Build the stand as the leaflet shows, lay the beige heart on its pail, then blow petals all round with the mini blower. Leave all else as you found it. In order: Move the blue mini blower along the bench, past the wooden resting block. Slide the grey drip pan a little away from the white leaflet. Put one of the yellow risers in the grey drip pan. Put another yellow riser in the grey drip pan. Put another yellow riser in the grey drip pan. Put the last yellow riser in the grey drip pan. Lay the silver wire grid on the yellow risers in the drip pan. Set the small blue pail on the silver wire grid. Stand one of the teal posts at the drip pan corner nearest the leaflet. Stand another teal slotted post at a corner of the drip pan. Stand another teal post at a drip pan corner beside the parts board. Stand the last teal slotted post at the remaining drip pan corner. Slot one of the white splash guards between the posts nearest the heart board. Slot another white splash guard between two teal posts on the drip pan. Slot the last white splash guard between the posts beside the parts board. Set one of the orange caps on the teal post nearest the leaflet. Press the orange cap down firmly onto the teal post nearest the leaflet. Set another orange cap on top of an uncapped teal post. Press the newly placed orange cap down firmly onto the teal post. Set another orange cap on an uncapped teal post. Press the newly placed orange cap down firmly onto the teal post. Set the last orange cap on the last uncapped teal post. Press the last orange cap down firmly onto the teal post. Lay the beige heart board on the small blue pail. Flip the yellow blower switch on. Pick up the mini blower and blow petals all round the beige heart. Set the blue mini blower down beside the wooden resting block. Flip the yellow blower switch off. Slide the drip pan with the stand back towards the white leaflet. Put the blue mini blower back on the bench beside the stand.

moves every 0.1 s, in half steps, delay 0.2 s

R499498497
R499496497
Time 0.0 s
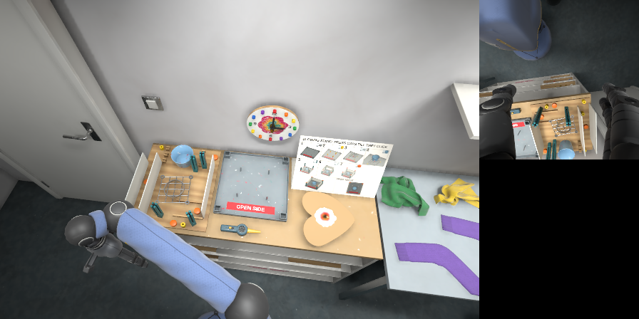C558 R396744306500600500405500532152t500408677i515590678m485590678e502710263

R499490497e502492501
R499480497e500480500
R499470497e500470500
R501464498e499464502
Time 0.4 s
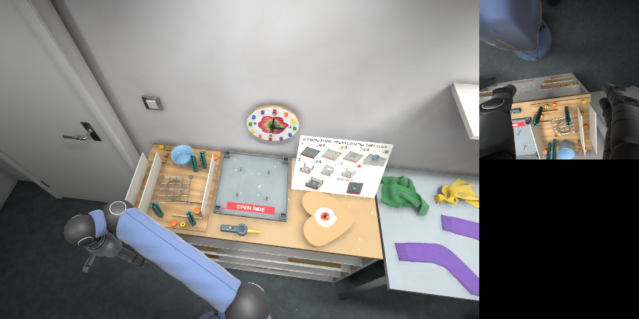C558 R396743306500600500405500532152t500408677i515590678m485590678e502709263

R500456500e501460503
R498448499e501460506
R499448497e500462507
R499454497e501460503
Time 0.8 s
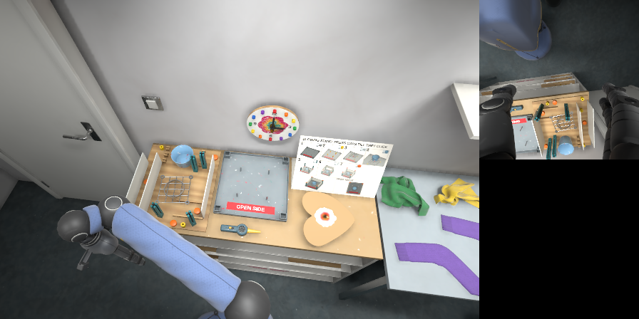C558 R396734306500600500405500532152t500408677i515590678m485590678e502701263

R499454497e501460503
R499458497e499460502
R499460497e500460500
R499458497e501462503
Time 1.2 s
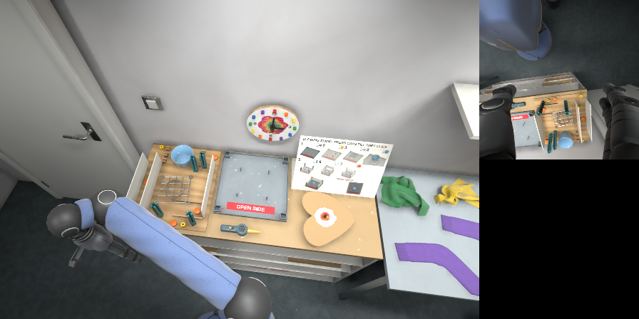C558 R396724306500600500405500532152t500408677i515590678m485590678e502693264

R499458497e501462503
R499462497e499460502
R499458497e499458502
R499454497e499458502
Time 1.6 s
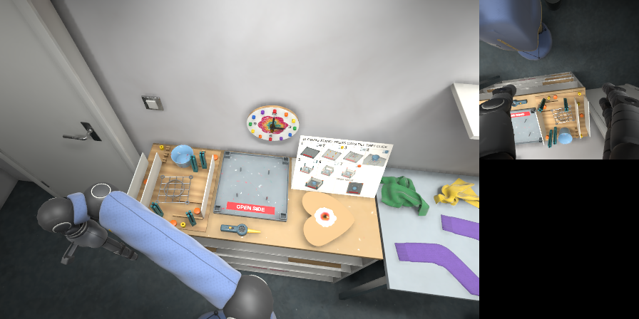C558 R396715306500600500405500532152t500408677i515590678m485590678e502684264

R499458497e500460500
R499462497e500462500
R499460497e501462503
R499456497e501462503
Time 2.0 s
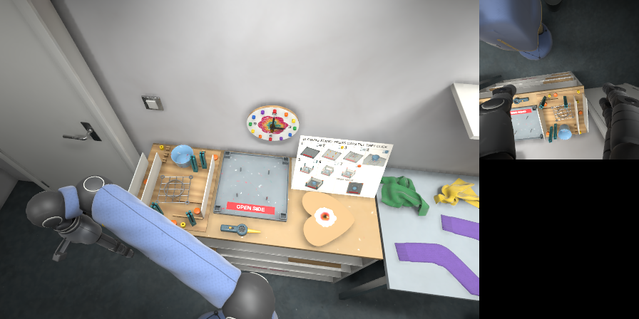C558 R396706306500600500405500532152t500408677i515590678m485590678e502675263

R499460497e499460502
R499460497e499460502
R498458499e499460502
R499458497e501462503
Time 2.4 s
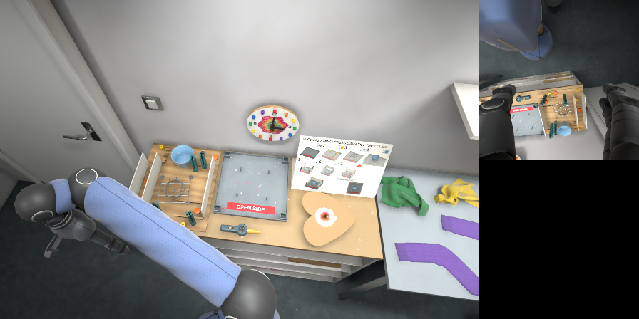C558 R396698306500600500405500532152t500408677i515590678m485590678e502666263

R499458497e501462503
R499458497e501460503
R499460497e500458500
R499462497e500458500
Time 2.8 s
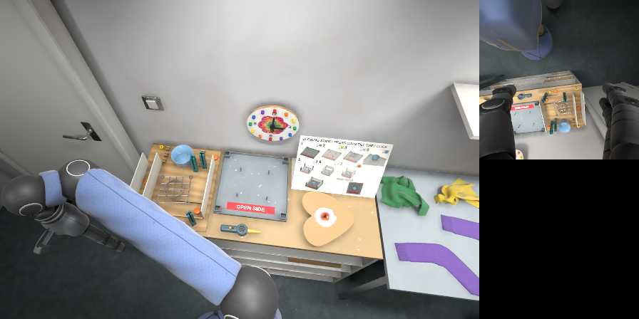C558 R396688306500600500405500532152t500408677i515590678m485590678e502657264

R499466497e499456497
R499474497e498464496
R499484497e498480499
hold
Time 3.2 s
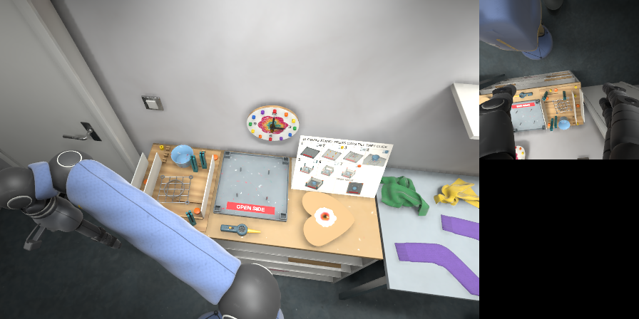C558 R396681306500600500405500532152t500408677i515590678m485590678e502648263

hold
R499496497
hold
hold
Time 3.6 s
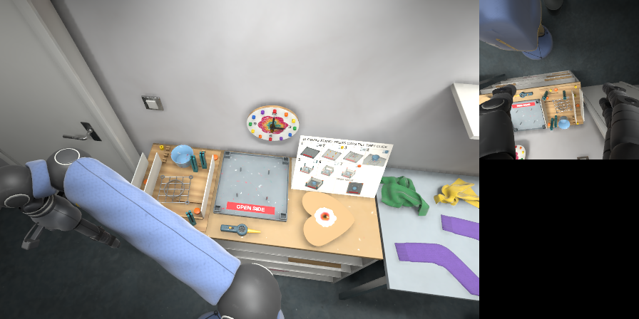C558 R396680306500600500405500532152t500408677i515590678m485590678e502645263

hold
R499494497
R499488497e501492503
R499482497e500482500
R499474497e500474500
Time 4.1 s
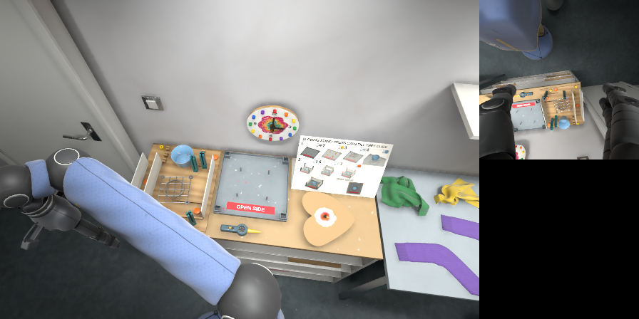C558 R396679306500600500405500532152t500408677i515590678m485590678e502645263

R499468497e501470503
R499464497e501466503
R499458497e501462503
R499452497e501460506
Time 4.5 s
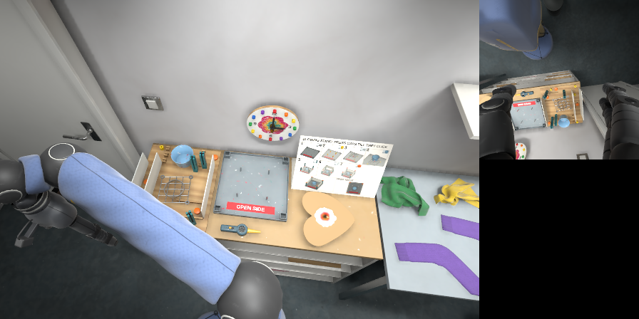C558 R396674306500600500405500532152t500408677i515590678m485590678e502640263

R499446497e503460507
R499452497e501462506
R499454497e501460503
R499458497e499460502
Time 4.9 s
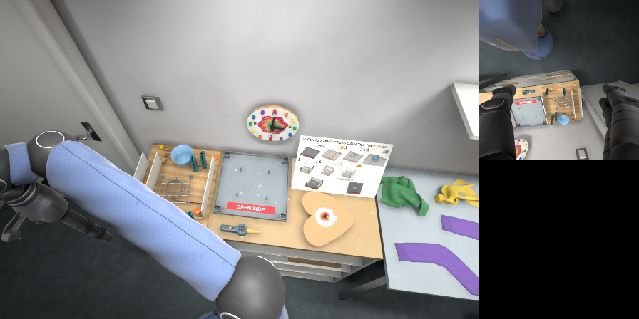C558 R396664306500600500405500532152t500408677i515590678m485590678e502631263

R498458496e499460502
R498458496e499460502
R499456497e501460503
R499456497e501460503
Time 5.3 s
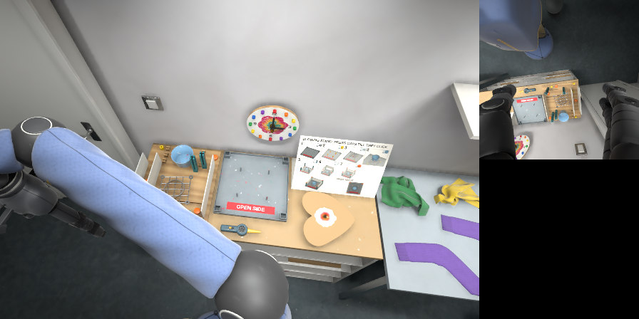C558 R396655306500600500405500532152t500408677i515590678m485590678e502622263

R499458497e502460501
R499458497e501462503
R499458497e501462503
R499460497e501462503
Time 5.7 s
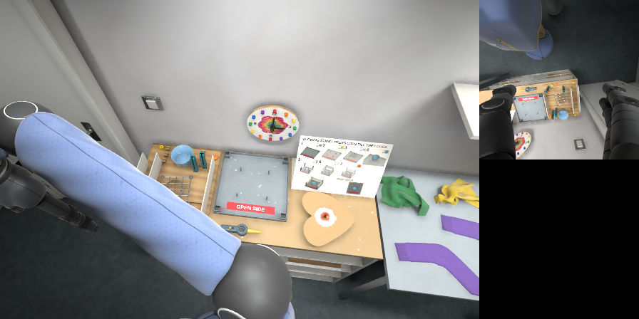C558 R396646306500600500405500532152t500408677i515590678m485590678e502613263

R499462497e500460500
R499456497e501460503
R501456496e501460503
R499458497e501460503
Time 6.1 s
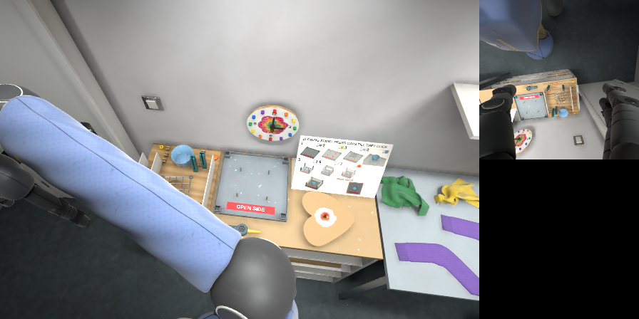C558 R396637306500600500405500532152t500408677i515590678m485590678e502604263

R499460497e499460502
R498460496e499460502
R498456496e501462503
R499456497e501462503
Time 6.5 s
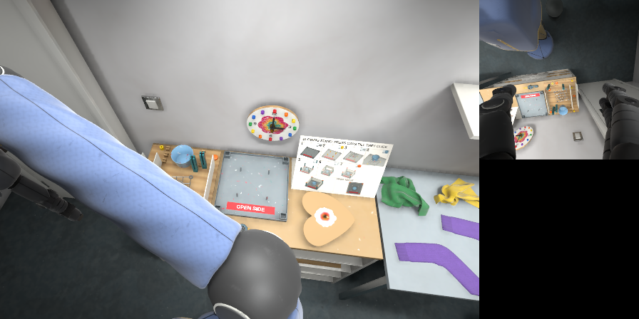C558 R396628306500600500405500532152t500408677i515590678m485590678e502595263

R499460497e501462503
R501460496e501460503
R501458496e501460503
R499458497e500460500
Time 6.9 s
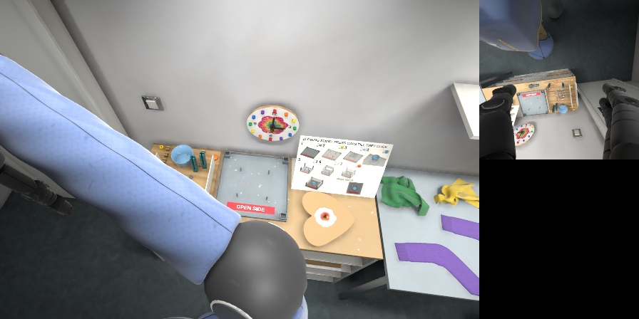C558 R396619306500600500405500532152t500408677i515590678m485590678e502587264

R499460497e499460502
R498456496e501460503
R499458497e501460503
R499456497e501460503
